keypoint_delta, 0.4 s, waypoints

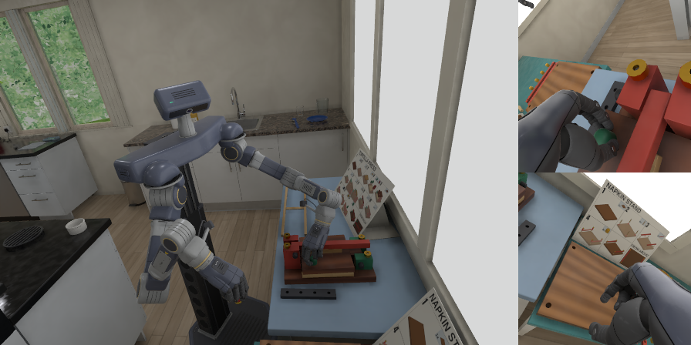R -154 644 572, 0 100 0, 95 0 -32, 18, tips 15 24 125, 16 69 125, 7 44 74, -10 40 66, -22 39 59. L 100 794 851, 1 100 1, 67 -1 74, 16, tips 20 -36 124, 23 -64 125, 6 -70 125, -10 -40 61, -21 -40 55. Base. Camera 887, -6 43 90, 99 13 0

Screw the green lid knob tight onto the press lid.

R501501498504500499495500502t500499500i500500500m500500500r500500500l500500500 L502500497507500502490499495t498504501i500495500m500497500r500500502l500500502 B500500500
